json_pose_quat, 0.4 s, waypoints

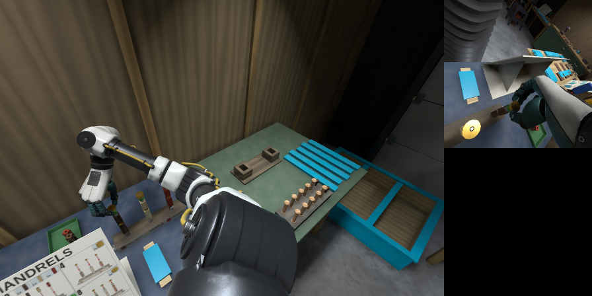R 426 -375 1007, 0 0 -100, 1 100 0, 18, tips 15 28 124, 24 61 125, 6 61 125, -10 40 64, -21 39 58. Base. Head -79 40. Camera 9 -89 1559, 15 -75 -64, -98 -20 0
{"arm": {"position": [0.426, -0.375, 1.007], "rotation": [0.000, -0.003, -1.000, 0.000], "gripper": 0.018, "thumb": [0.015, 0.028, 0.124], "index": [0.024, 0.061, 0.125], "middle": [0.006, 0.061, 0.125], "ring": [-0.010, 0.040, 0.064], "little": [-0.021, 0.039, 0.058]}, "base": [0.000, 0.000, 0.000], "head": [-1.370, 0.694]}

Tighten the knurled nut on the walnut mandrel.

{"arm": {"position": [0.427, -0.375, 1.007], "rotation": [0.001, -0.220, -0.975, 0.000], "gripper": 0.003, "thumb": [0.016, 0.038, 0.122], "index": [0.023, 0.056, 0.124], "middle": [0.006, 0.056, 0.124], "ring": [-0.010, 0.040, 0.060], "little": [-0.021, 0.040, 0.054]}, "base": [0.000, 0.000, -0.001], "head": [-1.368, 0.694]}
